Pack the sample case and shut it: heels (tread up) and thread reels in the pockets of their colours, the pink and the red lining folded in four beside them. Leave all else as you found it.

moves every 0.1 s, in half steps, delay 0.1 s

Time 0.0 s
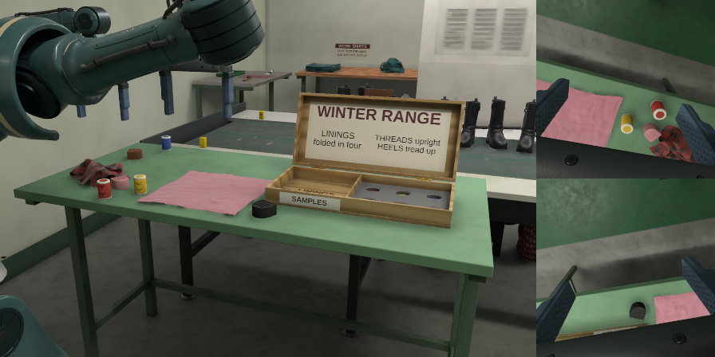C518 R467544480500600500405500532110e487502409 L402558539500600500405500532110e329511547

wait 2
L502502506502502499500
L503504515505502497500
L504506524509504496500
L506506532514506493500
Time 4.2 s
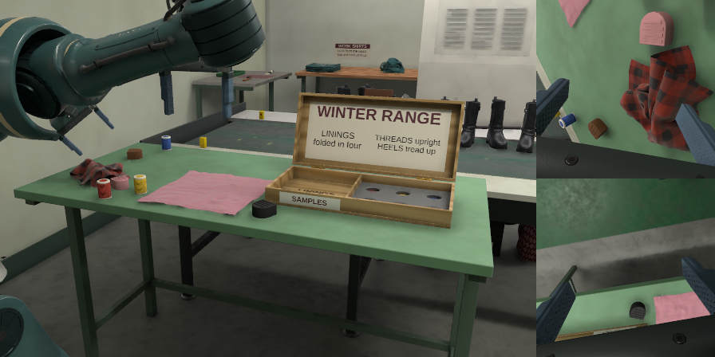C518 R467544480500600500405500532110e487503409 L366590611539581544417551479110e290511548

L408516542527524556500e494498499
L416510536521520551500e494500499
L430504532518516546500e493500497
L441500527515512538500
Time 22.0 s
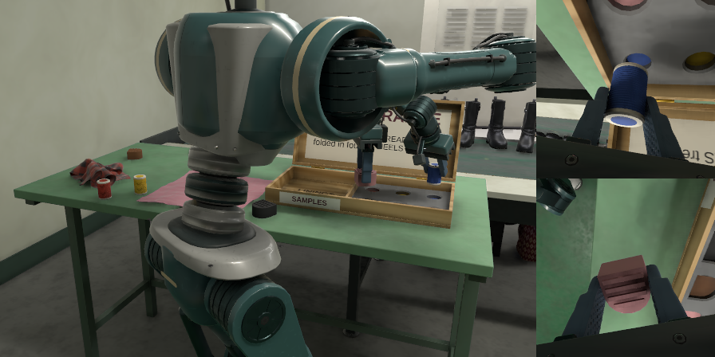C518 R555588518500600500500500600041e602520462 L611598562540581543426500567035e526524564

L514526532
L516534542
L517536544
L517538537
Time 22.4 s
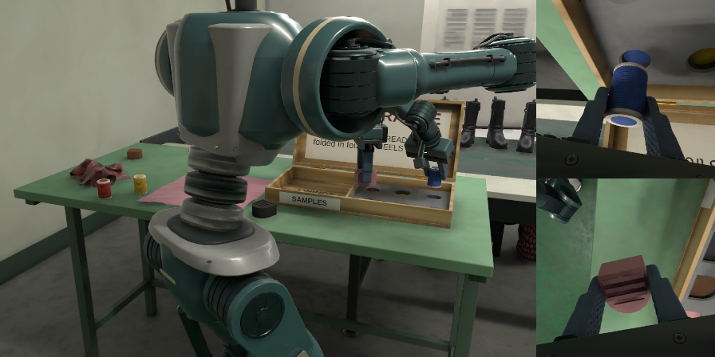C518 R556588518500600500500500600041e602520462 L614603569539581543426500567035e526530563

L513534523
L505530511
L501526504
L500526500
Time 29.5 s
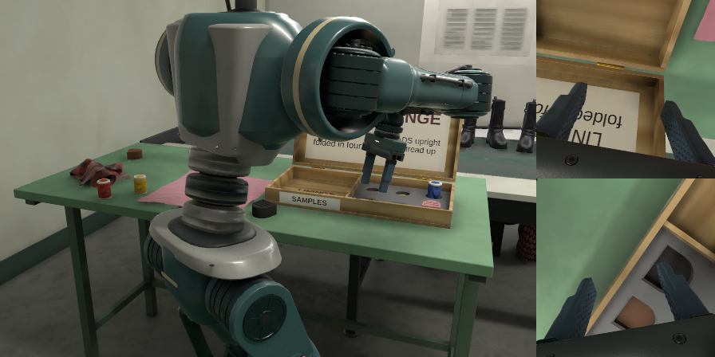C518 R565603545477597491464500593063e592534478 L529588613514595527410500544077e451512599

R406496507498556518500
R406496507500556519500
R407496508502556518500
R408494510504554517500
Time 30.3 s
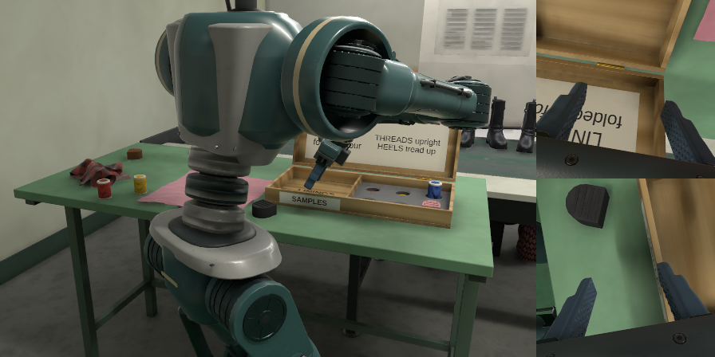C518 R527601549457588520542500591063e591539477 L529588613514595527410500544077e451512599

R423494510510548515500
R441494508508538512500
R463494505504526507500e488512510
R483498504e493504507
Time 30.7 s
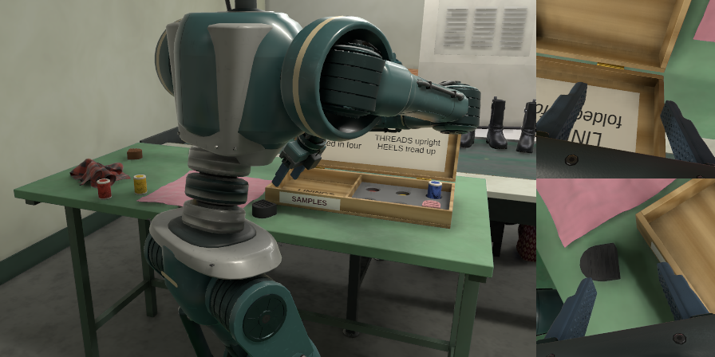C518 R510600551459582541571500570063e587543481 L529588613514595527410500544077e451512599

R496500501501504502500e498502501
Re502498499
hold
hold
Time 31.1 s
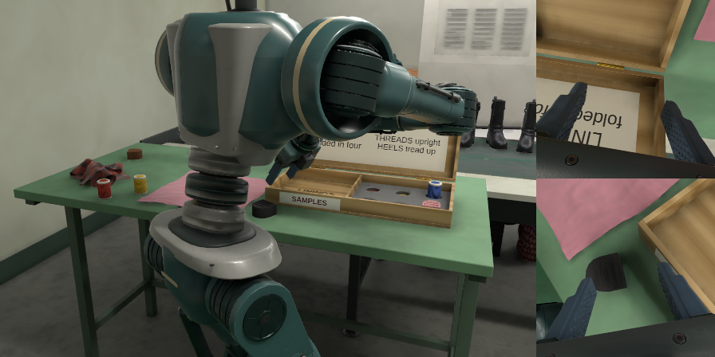C518 R508600551460581543574500568063e587543481 L529588613514595527410500544077e451512599

hold
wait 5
B499503501
B498507503
R501502502 B497512505
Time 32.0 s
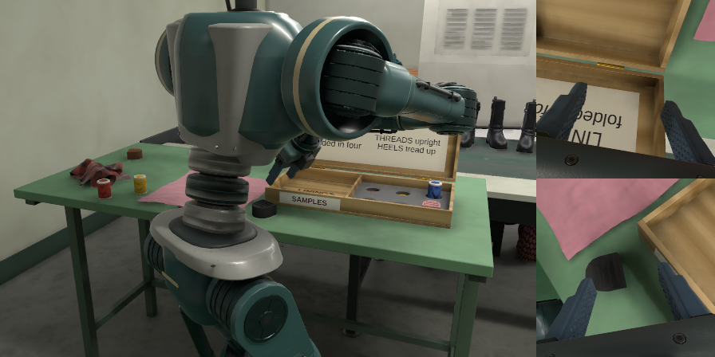C518 R508600551460581543573500568063e586542482 L529588613514595527410500544077e449512600

B496515507
B494519508
B493522509
B492525511
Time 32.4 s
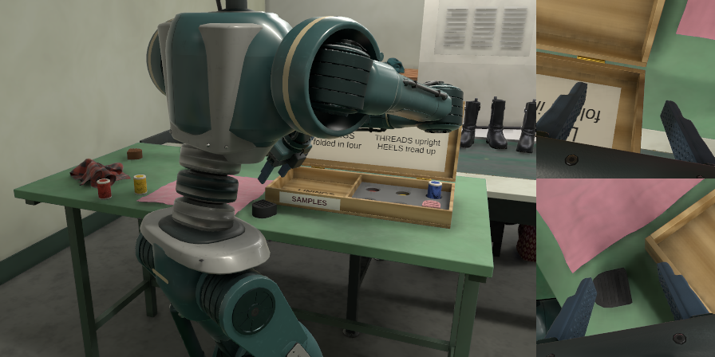C518 R502600555459581542572500569063e582543487 L521588617513595528409500542077e443512602

B491527512
B490530513
L500500500 B490533514
B489535516
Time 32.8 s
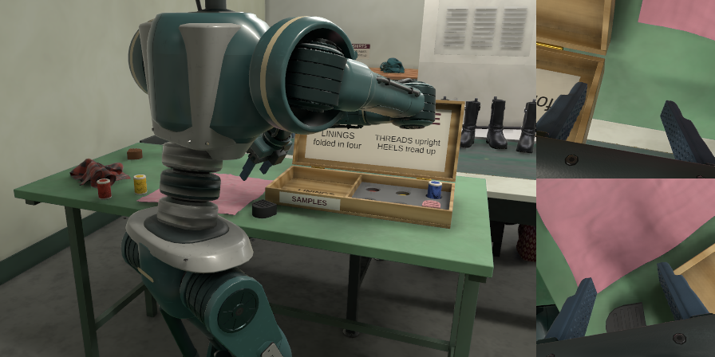C518 R489600562458581541570500572063e571543497 L506588625512595528408500539077e428512608

R498500501 B489536516
B488537516
B488539517
B487540517
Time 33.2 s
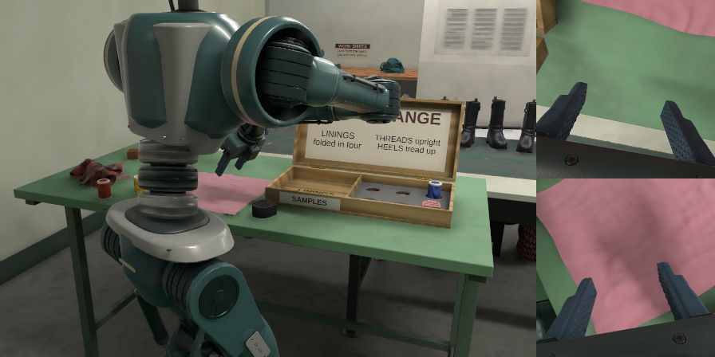C518 R469600573456581538566500575063e553543513 L483588636511595529406500534077e404512615

B487540517
B487540517
B488539517
B488538517
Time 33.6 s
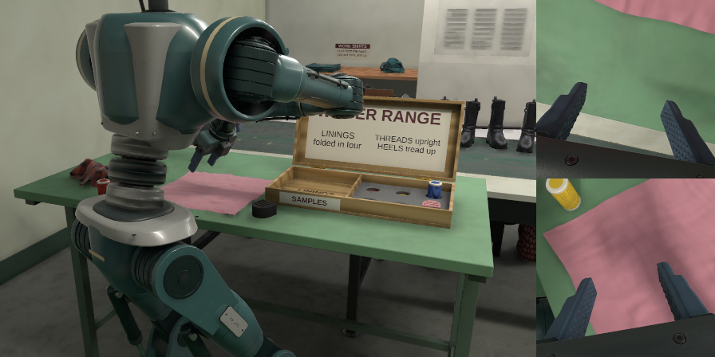C518 R452600581454581536563500578063e540543524 L463588645510595529405500530077e387512620

B488537516
B489535516
B490533515
B490531514
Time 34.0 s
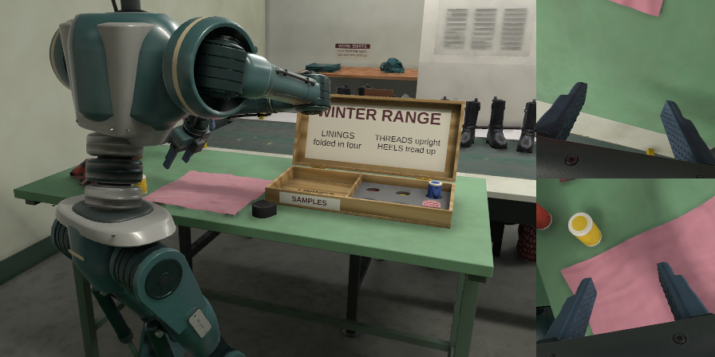C518 R433600588452581534559500581063e524543535 L441588653508595530403501525077e366512624

B491529512
B492526511
B493523510
B494520508
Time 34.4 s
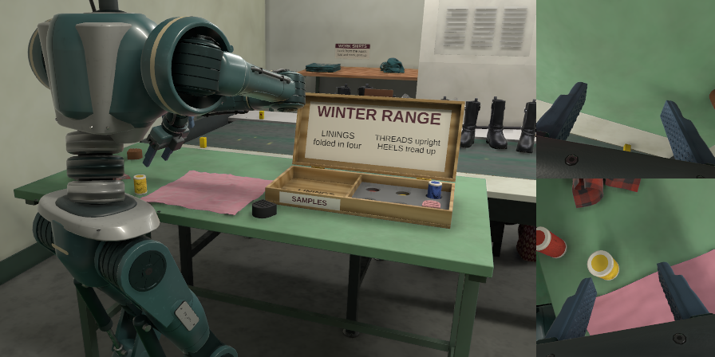C518 R416600594451581532555500583063e508543546 L422588659507595530402501521077e347512627

B495516507
B496512505
B497508504
B498505502
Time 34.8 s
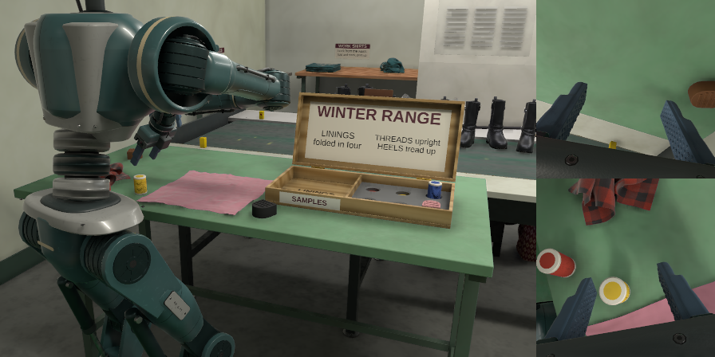C518 R409600596451581531554500584063e503543549 L413588661507595530402501520077e341512628

hold
hold
hold
R498508494 L489504509497498499500
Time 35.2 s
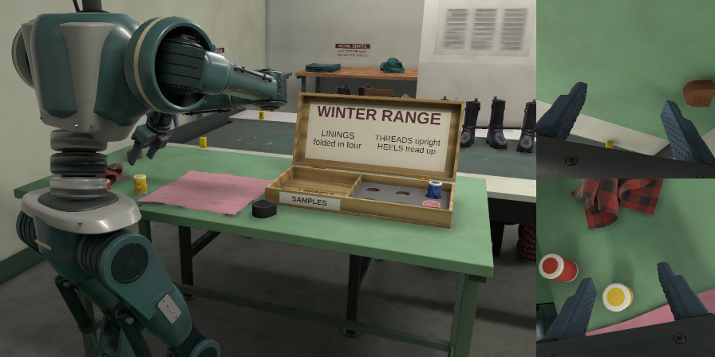C518 R407600597450581531554500584063e501543549 L412588661506595530402500519077e339512628

R497516488 L475510521494494502500
R495528482 L456522539487488502500
R496538479 L439530557481484503500
R497546481 L424536570476480504500
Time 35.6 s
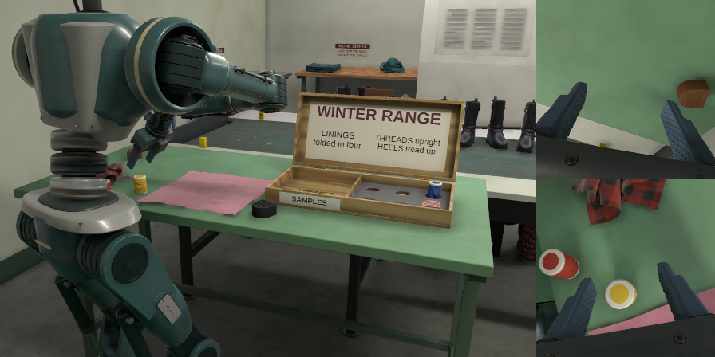C518 R407603594450581531554500584063e501545549 L407590666505597526401501515077e337513628

R497548485 L418538576475478502500
R497542492 L421538573477478501500
R499536498 L432532564478480500500
R500524500 L452522546484486501500
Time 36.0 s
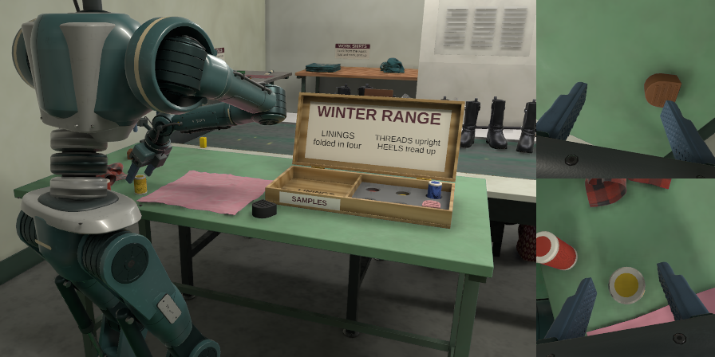C518 R406613591450581531554501584063e500553546 L388599682500600506400501498077e340519629

R500516500501500502460 L467514529491492501500
R500506500503500501460 L484506515
R500502500502500499462 L494502506500498500500
hold
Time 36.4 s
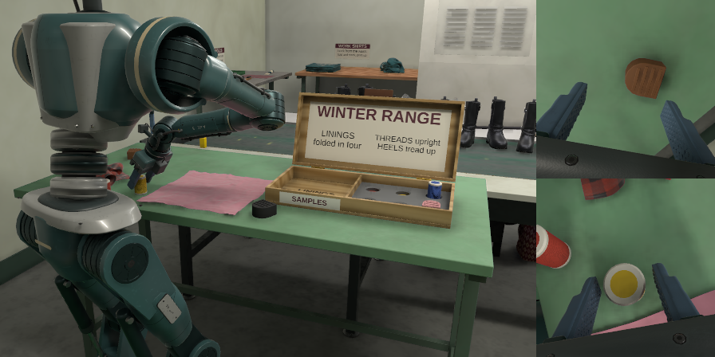C518 R406616591450581532554500584045e500554546 L383601688500600500400500493077e342521630

hold
hold
hold
hold
hold
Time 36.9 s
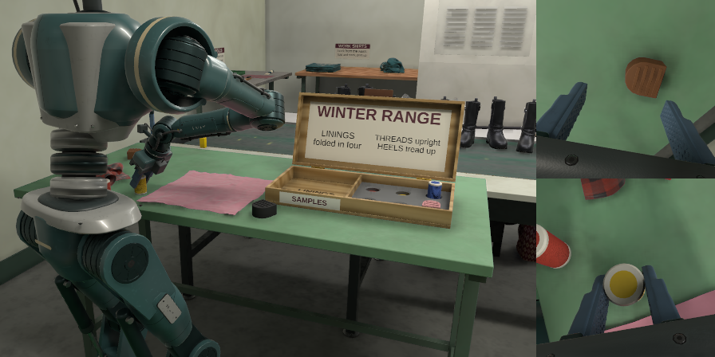C518 R406616591450581532554500584034e500554546 L383601688500600500400500492077e342521630

hold
R500498500
R500488500e503488505
R502476499e504480507 Le503492501
R504456502500502500500
R511442505
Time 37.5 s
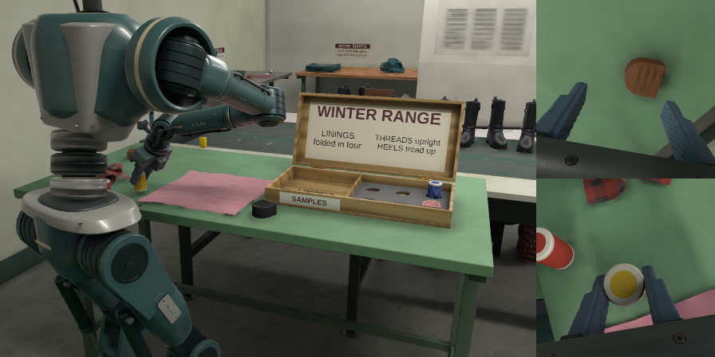C518 R406611591451581532554500584034e501551547 L382601688500600500400500492077e342520630

R528438513498504501500
R549444520498506501500
R577458533500510500500
R596474544500512500500e551460469
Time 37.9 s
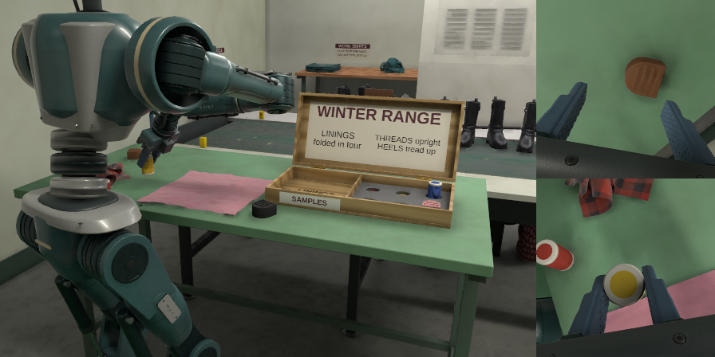C518 R416600595452581534558500582034e508542544 L383601688500600500400500492077e342520630

R611486552500514500500
R613490552499514498500
R615490551499516498500
R615488551500516500500
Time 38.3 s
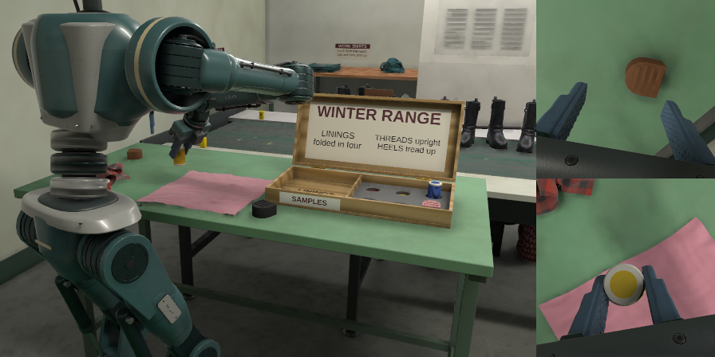C518 R440597606456581539566500575034e518536536 L383601688500600500400500492077e342520630

R615490551500514500500
R614490549500514500500
R605490546499514498500
R589492540499512498500
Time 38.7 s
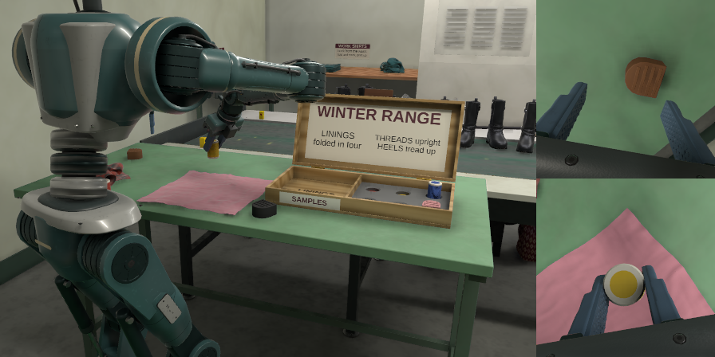C518 R463594616460581543574501568034e523535530 L383601688500600500400500492077e342520630

R562494529502508499500
R540498517502506499500
R517498508
hold
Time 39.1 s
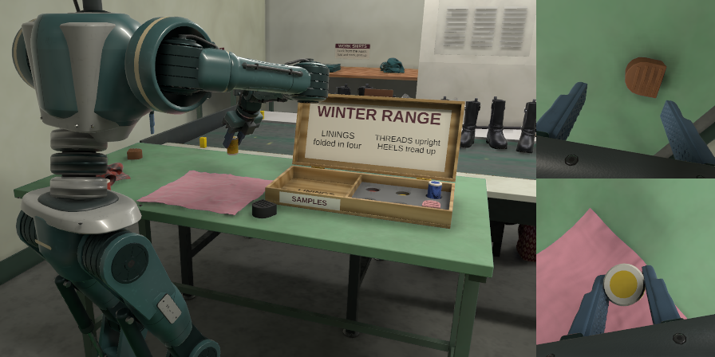C518 R473593620462581545577500564034e523535529 L383601688500600500400500492077e342520630

R500500500
R500500500
L500502500
R509498503498502501500 L496508498
R523498509 L490518499
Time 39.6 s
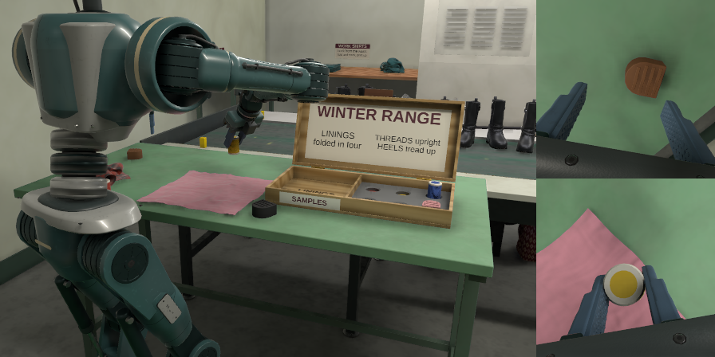C518 R473593620462581545577500564034e523535529 L382602688500600500400500492077e342520630

R544496519500506500500 L482536498500498500500
R561496527500508500500 L478550495
R569494531500510500500 L478560495
R568494530500508500500 L481560496
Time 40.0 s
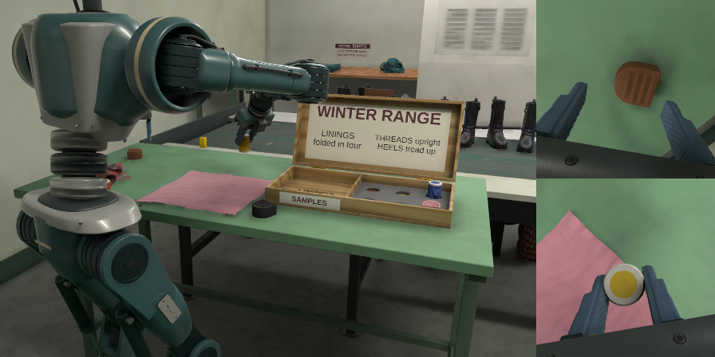C518 R485592626464581547580500560034e523536529 L378611687500600500400500491077e342524630

R551496524500506500500 L487552499
R533498514500504500500 L494540499
R516500506 L500526500
R506498501502502499500 L500516500500498500460
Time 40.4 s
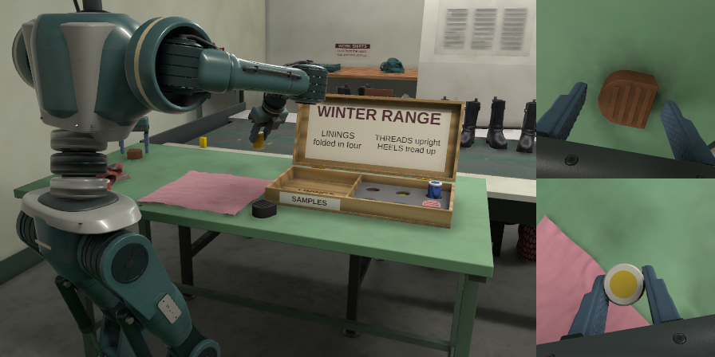C518 R493591629466581548582500558034e523536530 L377620687500600500400500492077e343528630

L500506500500498500460
R500500500 L500502500500500500461
hold
hold
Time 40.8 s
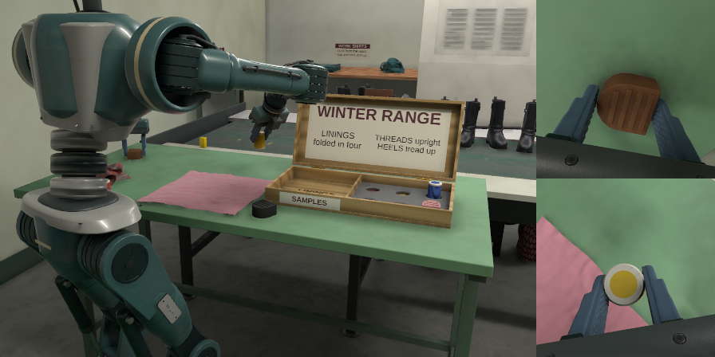C518 R493591629467581549582500557034e523536530 L377621687500600500400500491051e344529631

hold
L499498498
L500484500
L500466500
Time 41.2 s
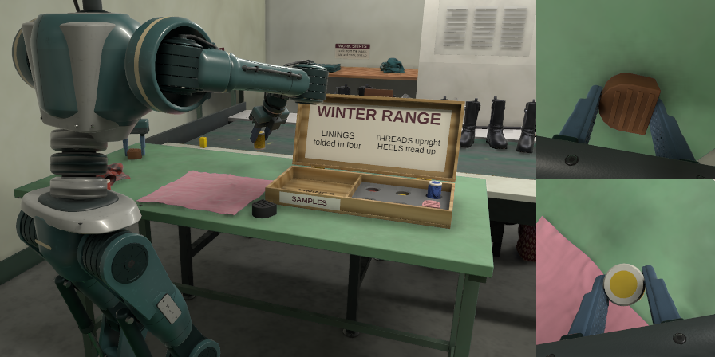C518 R493591629466581549582500557034e523536530 L376621687500600500400500491048e344529631

L503440498500498500500
L512424492500496500500
Re500500500 L538432477500488500500e488462496
L565454460500478500500
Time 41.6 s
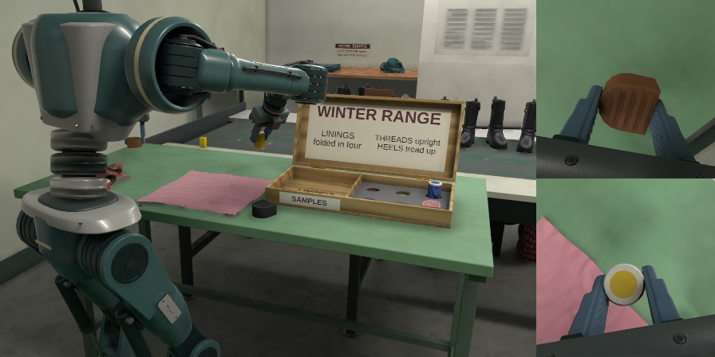C518 R493591629466581549582500557034e523536530 L378608686500600501401500489048e340524629

L588472442498470501500
L600484434498466501500
L610490430500464500500
L610490430499464498500e553484515
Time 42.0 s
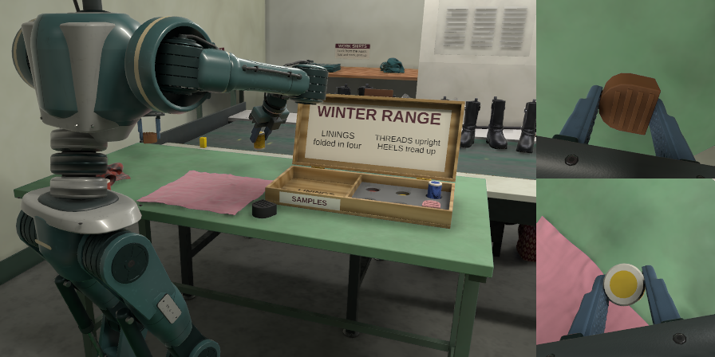C518 R493591629466581549582500557034e523536530 L397603673499600500405499467048e342519630

L607490430499464498500e559480514
Re501490502 L607490430500462500500
L608490431500462500500
L608490431499462498500
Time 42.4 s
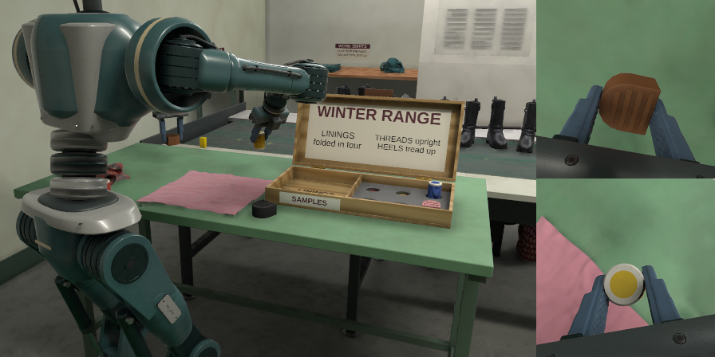C518 R493591629466581549582500557034e523535530 L423600657500600501419500441048e359514634

L607492430497462499500
L605490431497464499500
L604490432500464500500
L598490438500466500500
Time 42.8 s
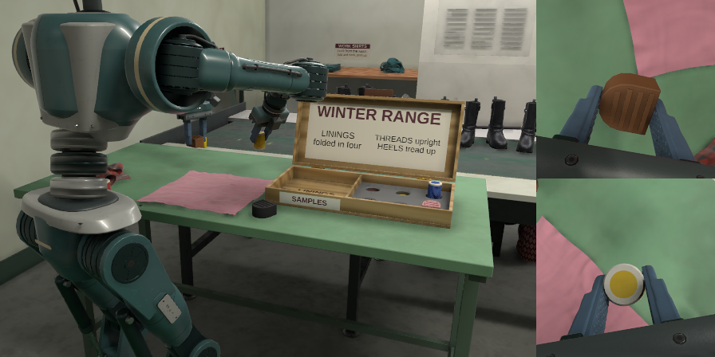C518 R493591629466581549582500557034e523535530 L445599643500600500438500422048e378514633

L575492450500474500500e572492486
L548494468500484500500
L522496486501492497500
L507500496
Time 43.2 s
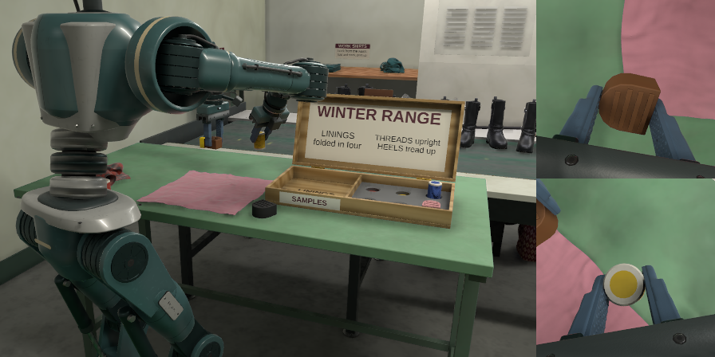C518 R493591629466581549582500557034e523535530 L457597635499600500448500414048e388513631

hold
hold
hold
B495496495
B488490487
